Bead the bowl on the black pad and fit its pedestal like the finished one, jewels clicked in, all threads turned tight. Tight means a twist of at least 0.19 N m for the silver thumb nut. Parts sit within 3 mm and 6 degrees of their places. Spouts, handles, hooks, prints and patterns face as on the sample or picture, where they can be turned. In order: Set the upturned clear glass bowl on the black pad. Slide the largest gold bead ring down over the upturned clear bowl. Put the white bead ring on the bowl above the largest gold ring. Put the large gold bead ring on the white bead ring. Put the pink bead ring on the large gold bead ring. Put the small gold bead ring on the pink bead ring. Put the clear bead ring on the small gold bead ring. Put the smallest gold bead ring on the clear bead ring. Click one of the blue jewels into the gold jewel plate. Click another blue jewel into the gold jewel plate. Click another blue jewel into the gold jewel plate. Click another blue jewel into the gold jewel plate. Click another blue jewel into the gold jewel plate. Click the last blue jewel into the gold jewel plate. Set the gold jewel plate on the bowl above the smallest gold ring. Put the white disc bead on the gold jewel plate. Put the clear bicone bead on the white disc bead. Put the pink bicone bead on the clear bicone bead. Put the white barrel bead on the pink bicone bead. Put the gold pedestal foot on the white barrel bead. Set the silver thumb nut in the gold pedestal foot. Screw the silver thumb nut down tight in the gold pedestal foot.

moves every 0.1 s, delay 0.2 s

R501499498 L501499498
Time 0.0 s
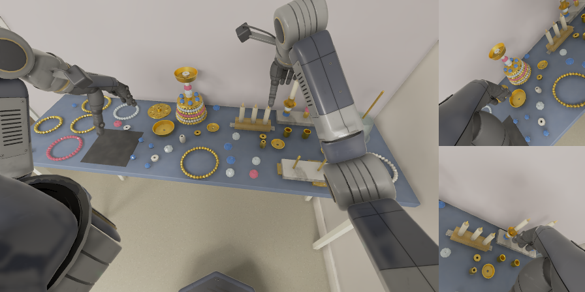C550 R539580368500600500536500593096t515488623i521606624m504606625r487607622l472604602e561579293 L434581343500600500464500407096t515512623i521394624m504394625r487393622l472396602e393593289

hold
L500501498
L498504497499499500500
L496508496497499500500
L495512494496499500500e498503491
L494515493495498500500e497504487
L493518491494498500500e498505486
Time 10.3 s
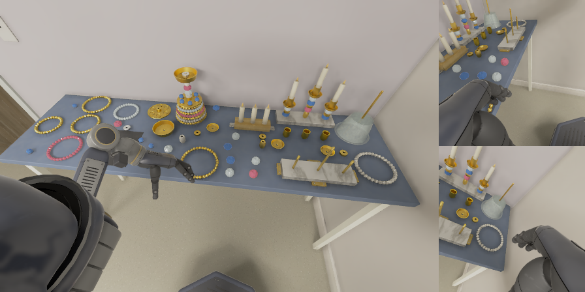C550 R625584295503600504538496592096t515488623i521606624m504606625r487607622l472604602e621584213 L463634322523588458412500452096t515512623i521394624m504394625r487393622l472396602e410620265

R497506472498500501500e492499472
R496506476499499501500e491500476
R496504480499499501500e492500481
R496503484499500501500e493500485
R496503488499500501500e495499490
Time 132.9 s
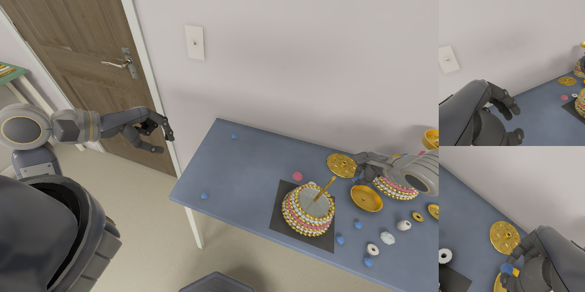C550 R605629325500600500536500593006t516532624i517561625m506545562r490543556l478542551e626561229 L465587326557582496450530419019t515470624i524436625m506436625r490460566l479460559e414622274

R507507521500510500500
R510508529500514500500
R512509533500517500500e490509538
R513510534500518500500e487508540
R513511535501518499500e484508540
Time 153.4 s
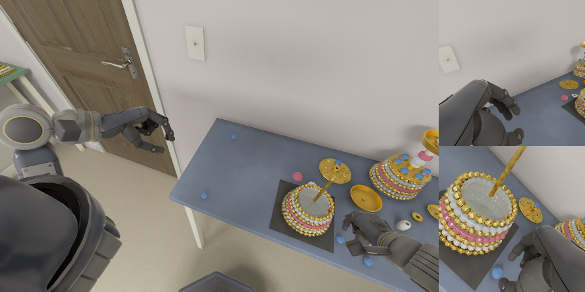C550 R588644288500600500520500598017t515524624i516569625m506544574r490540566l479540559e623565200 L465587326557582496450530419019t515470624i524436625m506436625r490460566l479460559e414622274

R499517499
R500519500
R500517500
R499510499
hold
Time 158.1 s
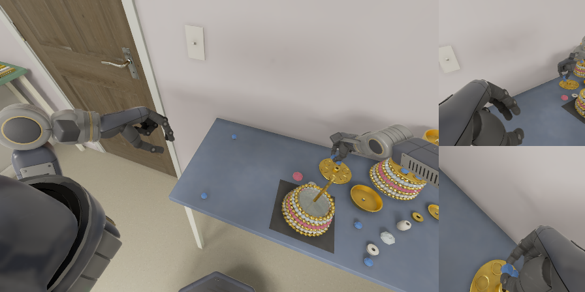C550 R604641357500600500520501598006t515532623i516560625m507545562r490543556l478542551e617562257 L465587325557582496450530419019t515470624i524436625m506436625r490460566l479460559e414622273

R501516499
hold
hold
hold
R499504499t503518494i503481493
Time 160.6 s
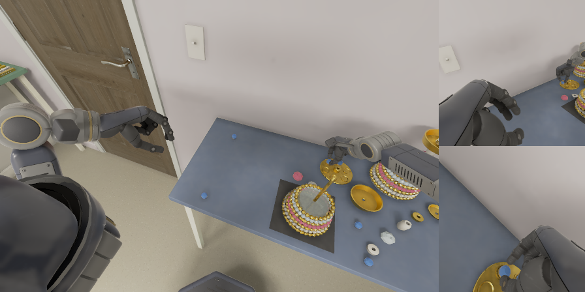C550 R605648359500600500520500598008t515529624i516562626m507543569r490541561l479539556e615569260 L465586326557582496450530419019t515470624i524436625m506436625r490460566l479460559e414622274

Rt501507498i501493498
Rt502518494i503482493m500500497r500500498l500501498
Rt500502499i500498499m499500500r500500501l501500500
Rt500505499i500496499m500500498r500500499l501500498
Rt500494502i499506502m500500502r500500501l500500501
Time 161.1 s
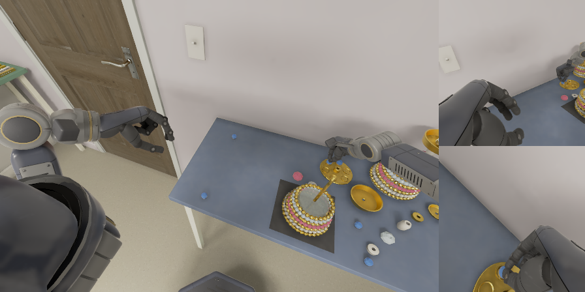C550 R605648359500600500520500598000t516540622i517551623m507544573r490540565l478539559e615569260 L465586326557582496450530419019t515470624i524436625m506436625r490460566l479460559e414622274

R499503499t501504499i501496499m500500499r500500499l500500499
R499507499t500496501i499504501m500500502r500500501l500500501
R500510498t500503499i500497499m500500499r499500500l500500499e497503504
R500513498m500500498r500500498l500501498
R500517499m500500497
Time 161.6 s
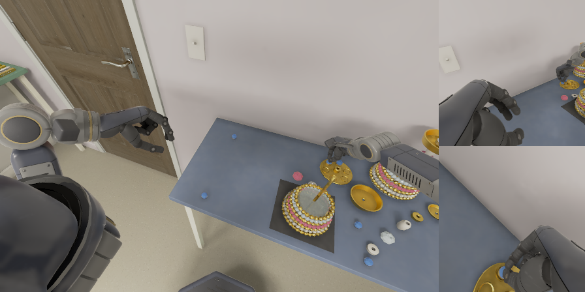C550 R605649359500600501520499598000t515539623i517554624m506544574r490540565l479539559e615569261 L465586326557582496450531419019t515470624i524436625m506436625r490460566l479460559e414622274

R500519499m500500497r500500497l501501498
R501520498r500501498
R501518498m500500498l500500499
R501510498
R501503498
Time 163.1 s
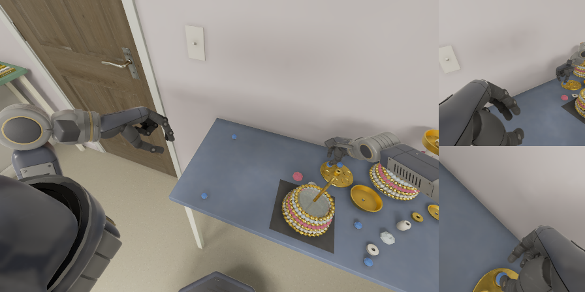C550 R605649359500600500520500598012t515527624i515566626m507544574r490540566l478540559e614569261 L465587326557582496450530419019t515470624i524436625m506436625r490460566l479460559e414622274

R500507498t501495501
R500511498
Rt500499501i500499500
R500511497t501507499i501493498m500500499r500501499l500500499
R500511498m500500498r500501498l500500498
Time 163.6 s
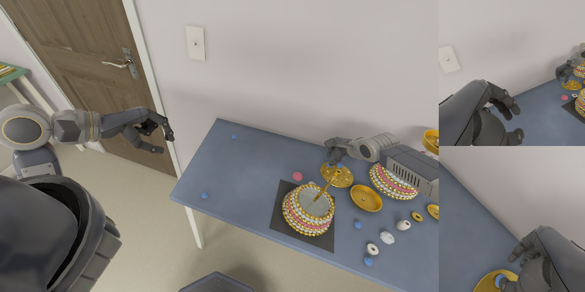C550 R605649360500600501520499598015t515525624i515566625m507544574r490540566l479539560e615570262 L465587326557582496450531419019t515470624i524436625m506436625r490460566l479460559e415622274

R500511498m500500497r500500498
Rr500500498l500501498
hold
hold
hold
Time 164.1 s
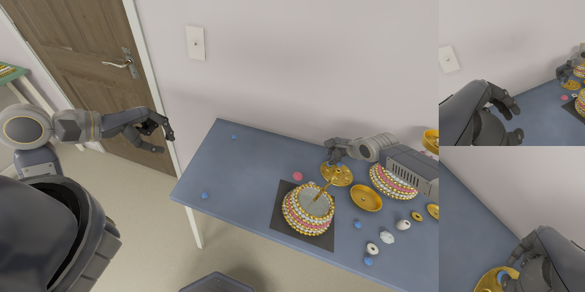C550 R605650359500600500520500598006t515531622i516559623m507544571r490540564l479540557e614570262 L465587326557582496450531419019t515470624i524436625m506436625r490460566l479460559e415622274

hold
Rr500500499
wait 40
R500508499
R500505499
R500504499
hold
hold
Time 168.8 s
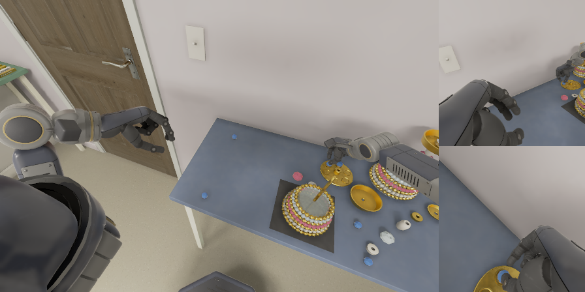C550 R605649359500600500520500598005t515531623i516559623m507544571r490540563l479540557e614570262 L465587326557582496450530419019t515470624i524436625m506436625r490460566l479460559e415622274

hold
hold
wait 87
R500499498
R500495498t501499501i500501501r500500501e501494500
R500495495t500495501i499505501m500500501r500500502l500499501
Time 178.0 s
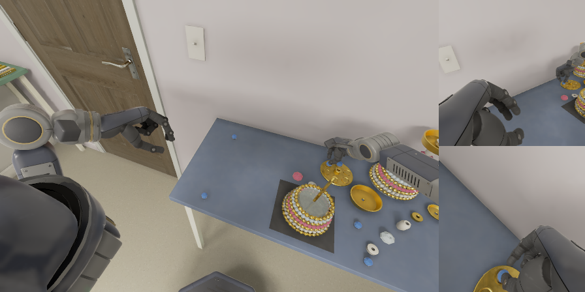C550 R605649359500600500520500598005t515532623i516559623m507544571r490540563l479540557e614570261 L465587326557582496450531419019t515470624i524436625m506436625r490460566l479460559e415622274

R499497490t500493501i499509501m500500502l500500502
Ri499508501r500500502
Rt500496501m500500502r500500502l500500501
R500500499
hold
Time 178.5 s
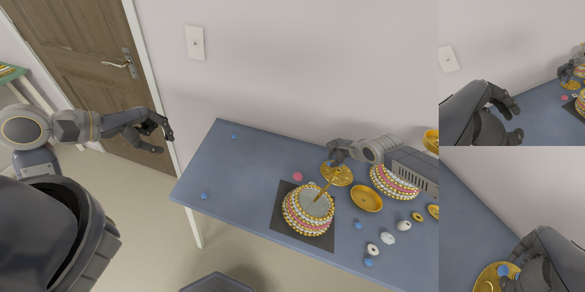C550 R605648356500600500520500598014t515526624i515567625m507544573r490540565l478540559e616567259 L465587325557582496450530419019t515470624i524436625m506436625r490460566l479460559e414622274

Ri500501500l501499501
hold
R500501498
R500504499
R500506500
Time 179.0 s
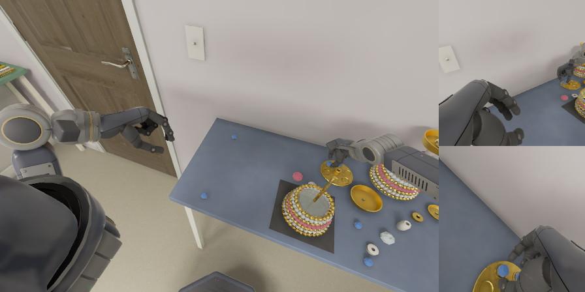C550 R605648356500600500520500598017t515524624i515569625m507544574r490540566l479539560e616567259 L465587326557582496450530419019t515470624i524436625m506436625r490460566l479460559e414622273

R500507500
R500505499
hold
hold
Rt500505500i500497500
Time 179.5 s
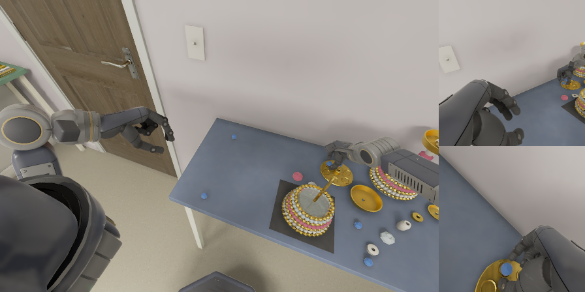C550 R605651356500600500520500598017t515524625i515569625m507544574r490540566l479539560e615569259 L465587326557582496450530419019t515470624i524436625m506436625r490460566l479460559e414622273

Rt500506500i500496500
Ri500496500
Rt500505500i500496500
Rt500504500i500496500
Rt500504500i500496500
Rt500501500i500499500
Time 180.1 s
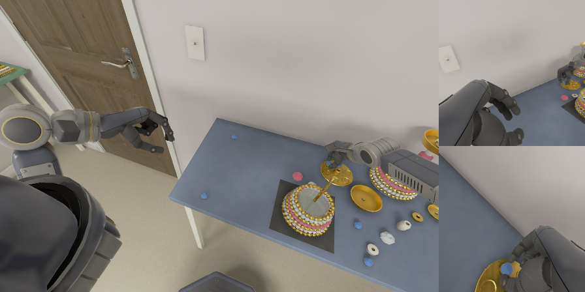C550 R605651356500600500520500598009t515530625i515565625m507544574r490540566l479539560e615569259 L465587326557582496450530419019t515470624i524436625m506436625r490460566l479460559e414622273

Rt500508498i501492498m500500499r500500499l500501499
Rt501515495i502485495m500500497r500500497l500500497
Rt502520493i503481493
Rt502519493m500500497r500500497l501500497
R499497499t502520493i504481493m500500497r500500497l501501497
R499494499m500500497
R500495499m500500497r499500497l500500498
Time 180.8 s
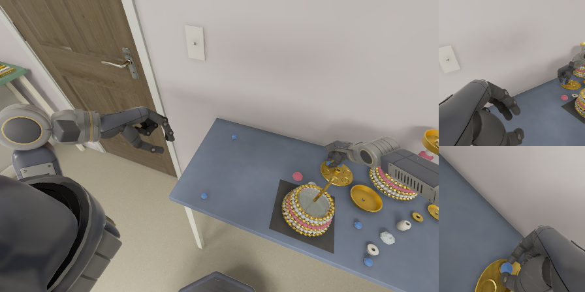C550 R605651356500600500520500598005t515534624i515562625m507544571r491540563l479539557e615569259 L465587326557582496450530419019t515470624i524436625m506436625r490460566l479460559e414622273

Rm500500497r499500497l500500498
hold
Rt504520493i501481493m500500497r500501497l500501498
hold
R500502499
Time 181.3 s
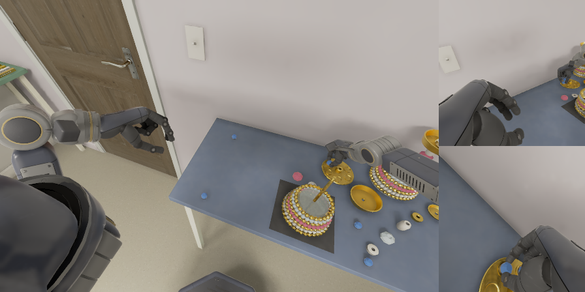C550 R605650356500600500520500598004t514534624i518562625m507544566r490540559l479540553e615569259 L465587326557582496450530419019t515470624i524436625m506436625r490460566l479460559e414622273

R500504499t504515495i501486495m500501499
Rt501505499i500495499m500501500
R499500499t500499500i500501500m500500501r500500501
Rt500498500i501502500
Rt500497500i501503500
Rt500496500i500504500
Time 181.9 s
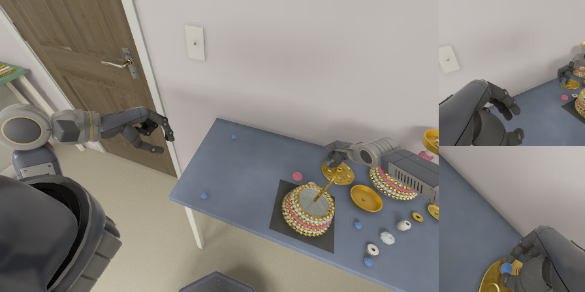C550 R605651356500600500520500598006t514532625i517563626m507545564r490541557l479541552e615570259 L465587326557582496450530419019t515470624i524436625m506436625r490460566l479460559e414622273

Rt501493500i499506500m500499504r500500503l500499504
Ri498503500m500500506r500500504l500499503
Rm499500506r500499503
Rm499500505r500500502l500500502
R500498499i499500500r500500502
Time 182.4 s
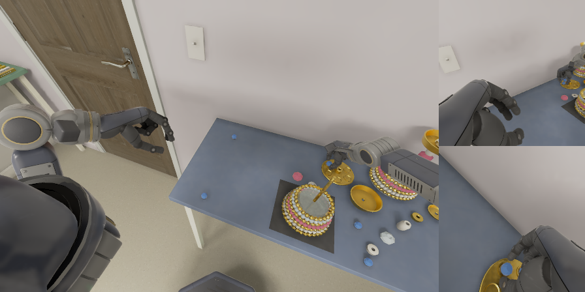C550 R605651356500600500520500598016t514525625i517569626m507544568r490541560l478540555e615570259 L465587326557582496450530419019t515470624i524436625m506436625r490460566l479460559e414622273

R500488499m500500502r500500502
R499478497r500500502l500500502e503484499
R496477489m500500501r500500502e506481493
R493482478r500500502
R488490468r500500502l501500501
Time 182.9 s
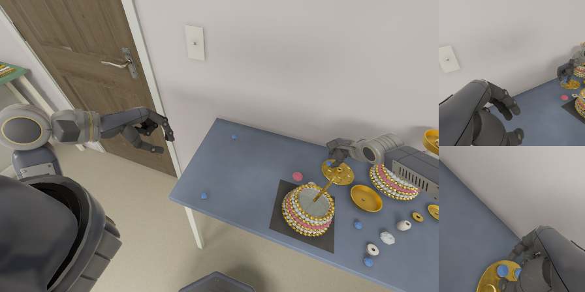C550 R604646356500600500520500598017t515524625i515569626m506544573r490540563l478540557e616566258 L465587325557582496450530419019t515470624i524436625m506436625r490460566l479460559e414622273

R486497463l501500501
R488500468e508494482
R491500477l500500501
R495499488
hold
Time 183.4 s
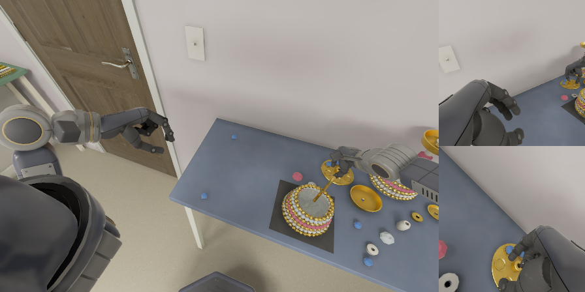C550 R599642341500600501520499598017t515524625i515569626m506543574r490540566l479539559e622560247 L465587326557582496450530419019t515470624i524436625m506436625r490460566l479460559e414622274

hold
hold
hold
B501500500
B508500500
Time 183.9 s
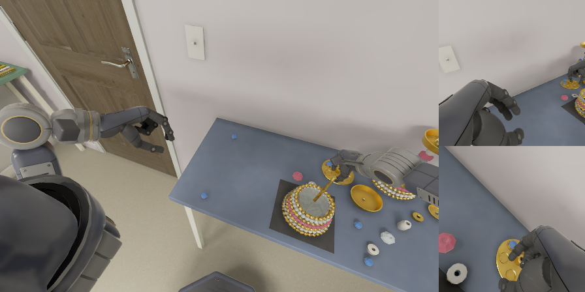C550 R598641338500600500520500598017t515524625i515569626m506543574r490540566l479539560e622559245 L465586326557582496450530419019t515470624i524436625m506436625r490460566l479460559e414622274

B521501500
B532501500
B536501500
B531501500
B519500500
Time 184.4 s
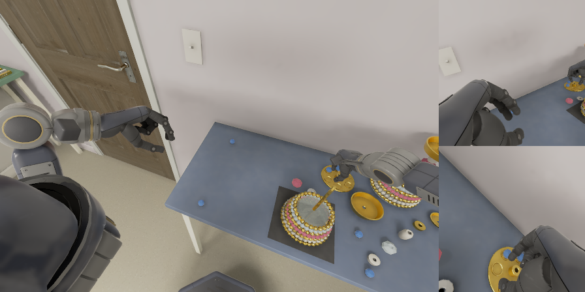C549 R598641338500600500520500598017t515524625i515569626m506543574r490540566l479539560e622560244 L465586326557582496450531419019t515470624i524436625m506436625r490460566l479460559e414622273

hold
hold
hold
R500501501
hold
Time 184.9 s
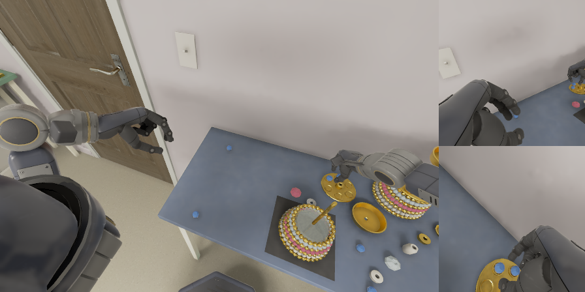C550 R597641337500600500520500598017t515524625i515569626m506543574r490540566l479539560e623559245 L465586325557582496450531419019t515470624i524436625m506436625r490460566l479460559e414622274

hold
hold
hold
hold
hold
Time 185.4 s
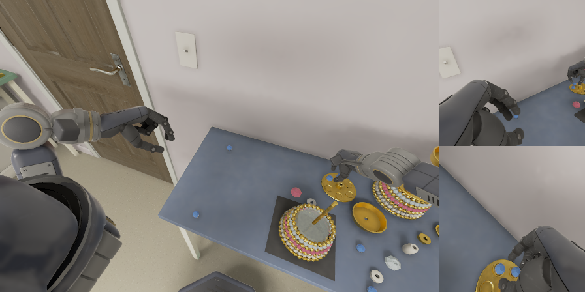C550 R597642337500600500520500598017t515524625i515569626m506543574r490540566l479539560e622559244 L465587325557582496450530419019t515470624i524436625m506436625r490460566l479460559e414622273

R487500506500498500500
R472501512500495500500
R460501517500493500500e489503527
R454500520500492500500e485503532
R451499521500492500500e481504535
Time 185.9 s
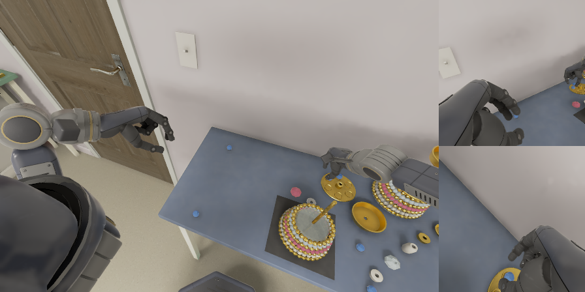C550 R589642341500600500515500599017t515524625i515569626m506543574r490540566l479539560e621561249 L465586326557582496450530419019t515470624i524436625m506436625r490460566l479460559e414622274

R451500521500492500500e478506535
R452501521501492500500e477507532
R451501521501492500500e474507532
R451500521501492500500e471505532
R451500520500492500500
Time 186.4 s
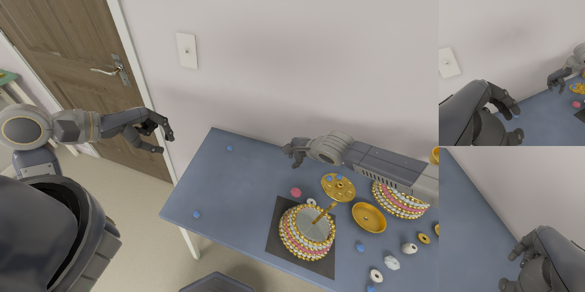C550 R562643354500600500499500600017t515524625i515569626m506543574r490540566l479539560e610564267 L465587326557582496450530419019t515470624i524436625m506436625r490460566l479460559e415622273

R452500521500491500500
R452501520501491500500e464508526
R452500520501492500500e462506524
R452500521501492500500e459508522
R452501520500492500500e456509519
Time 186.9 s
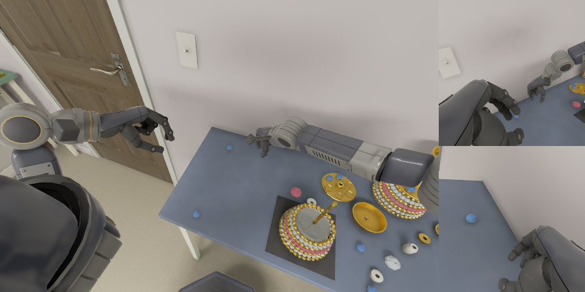C550 R535643366500600500482500598017t515524625i515569626m506543574r490540566l479539560e593567283 L465587325557582496450530419019t515470624i524436625m506436625r490460566l479460559e414622274

R455500519500492500500e456509515
R464500515501494501500e463508510
R474500510501496501500
R487499505
R497499501501499500500
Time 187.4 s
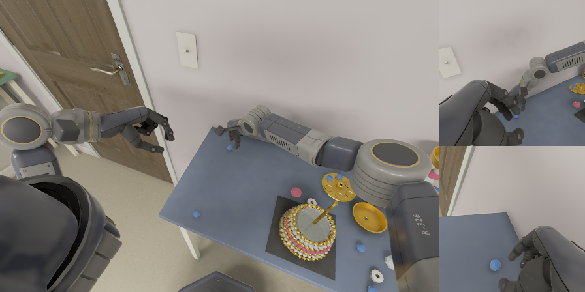C550 R512644377500600499469501595017t515524625i515569626m506543574r490540566l479539560e570571293 L465587325557582496450530419019t515470624i524436625m506436625r490460566l479460559e415622273

hold
hold
hold
hold
R502508497
R503517497
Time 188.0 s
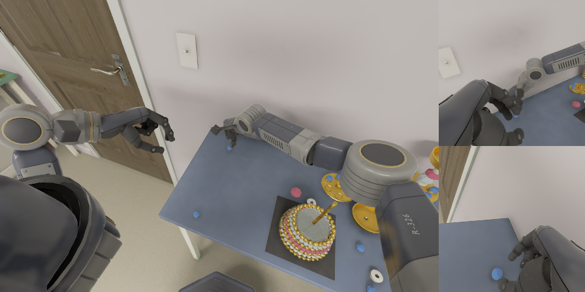C550 R509644378500600500468500595017t515524625i515569626m506543574r490540566l479539560e566572294 L465587325557582496450530419019t515470624i524436625m506436625r490460566l479460559e415622273

R503519498
R501516499
R500510498
hold
hold
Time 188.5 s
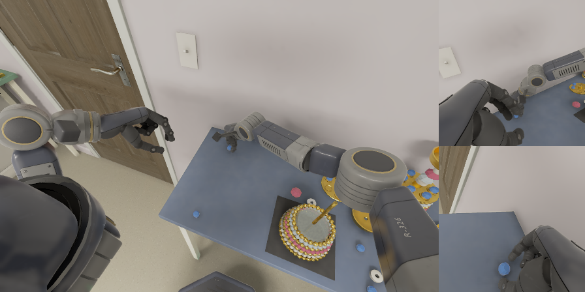C550 R510652378500600500468500595017t515524625i515569626m506543574r490540566l479539560e565577293 L465587325557582496450530419019t515470624i524436625m506436625r490460566l479460559e415622273

Rt501505500i500495500
hold
Rt500505500i500494500
Rt500505500i500494500
Ri500494500
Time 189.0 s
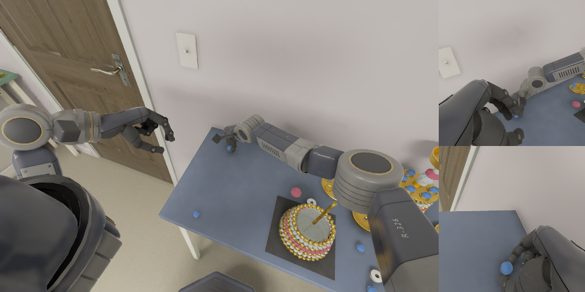C550 R510653378500600500468500595011t515528625i515565626m506543574r490540566l479539560e564578293 L465587325557582496450530419019t515470624i524436625m506436625r490460566l479460559e415622273

Rt500505500i501494500
Rt500504498i501495498
Rt501511497i502489496m500500498r500500497l500500498
Rt502517494i503483493m500500497
Rt502518494m500500497r500500497l501500497
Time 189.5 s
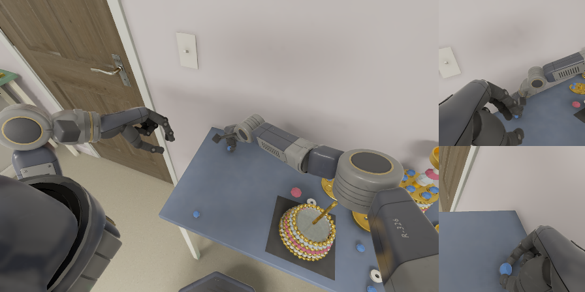C550 R510653378500600500468500595007t515530625i516561626m506543574r490540566l479539560e564577293 L465587325557582496450530419019t515470624i524436625m506436625r490460566l479460559e415622273

R500498499i502483494m500500497r500500497
R501493499m500500497l501501498
R501487498m500500497r500500497l501500498
R501483498m500500497r500500497l500500498
R500480498e504487502
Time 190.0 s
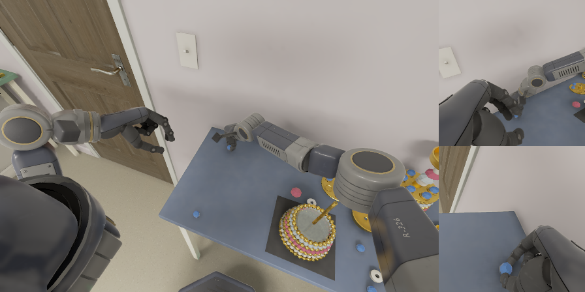C550 R510651378500600500468500595005t515532624i515560625m506544569r490540561l479540556e565577293 L465587325557582496450530419019t515470624i524436625m506436625r490460566l479460559e415622273

R500480499m500500497r500501497l500500498
R500483499
R501490498m500500497l500501498
R501496498r499501499
hold
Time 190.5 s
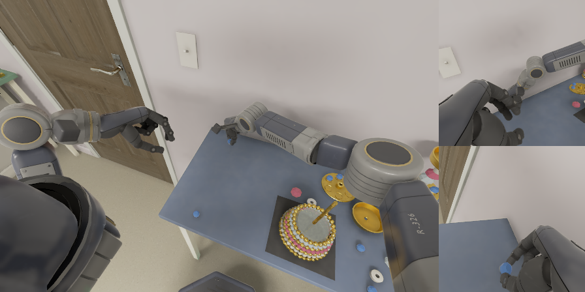C550 R510642378500600500468500595005t515532624i515560625m506544565r491541557l479540553e567571294 L465587325557582496450530419019t515470624i524436625m506436625r490460566l479460559e415622273

Rm500501498r499501499l500501499
R502499498500501500500
R512499494500504500500
R526499489500507500500
R538499484500510500500e533492491
R545499481500512500500e536487488
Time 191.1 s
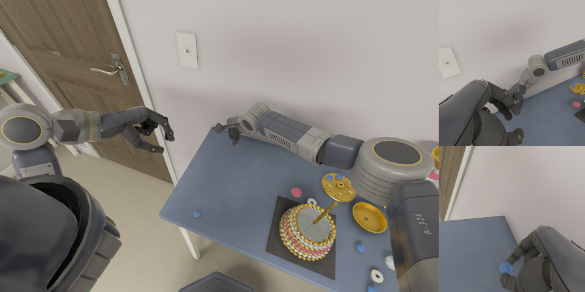C550 R514641376500600500472500596006t515532624i515560625m506545562r490542556l478542551e570570293 L465587325557582496450530419019t515470624i524436625m506436625r490460566l479460559e415622273

R547499480500513500500e536489485
R547500479500514500500e534493483
R547500480500514500500e532495482
R547499480499513500500e530495481 Le498500502
R547499480499513500500e528496479
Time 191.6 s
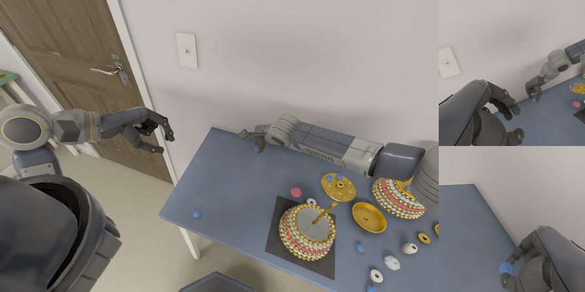C550 R538641366500600501496499600006t515532624i515560625m506545562r490542556l478542551e590565286 L465587325557582496450530419019t515470624i524436625m506436625r490460566l479460559e415622273

R547499480500513500500e527495477
R547500479500513500500e524497478
R547499480500514500500e522495478
R547499481499514500500e520496477
R547499481499513500500e519497476
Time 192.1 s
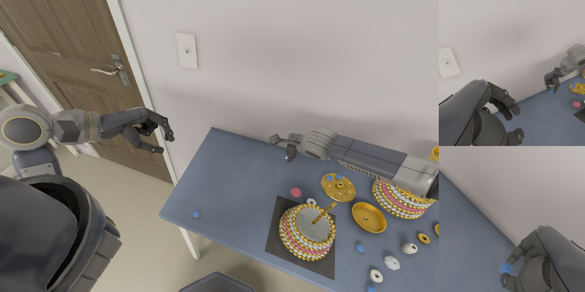C550 R565641355500600501521499598006t515532624i515560625m506545562r490542556l478542551e605562273 L465586326557582496450530419019t515470624i524436625m506436625r490460566l479460559e415622273

R546500480500513500500e518498475
R547501479500513500500e516498475
R547499480500513500500e514496477
R547499481500514500500e512497477
R546500481500513500500e511499478
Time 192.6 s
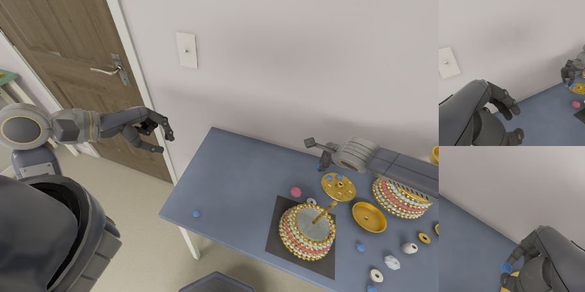C550 R591641344500600500546500589006t515532624i515560625m506545562r490542556l478542551e616560259 L465587326557582496450530419019t515470624i524436625m506436625r490460566l479460559e414622274

R544500482500512499500e509499480
R534505485499510499500e506502485
R522512489500507500500e502507494
R511517495
R503518499500501500500
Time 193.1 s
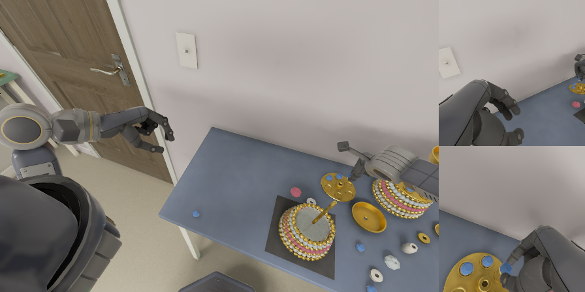C550 R613643335500600500565500576006t515532624i515560625m506545562r490542556l478542551e622559247 L465586326557582496450530419019t515470624i524436625m506436625r490460566l479460559e414622274

R500511499
R499503499
hold
R499499499
R499500499t502520493i504479492m500500501r500501500
R499503499t503531486i506469484
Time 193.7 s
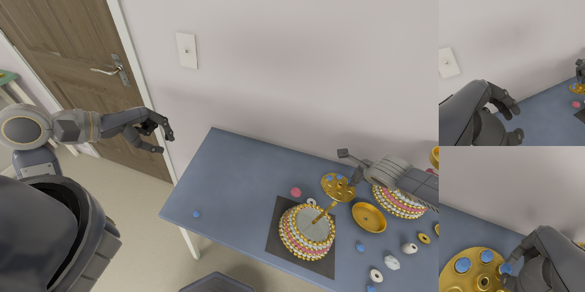C550 R615649335500600500566500575006t515532624i515560625m506545562r490542556l478542551e622564247 L465587326557582496450530419019t515470624i524436625m506436625r490460566l479460559e414622274

R499506498t504535483i507465481
R499508497t504536483i506465480
R499509498t505535483
R499510499t505526487i505476486
R499510499i505476486
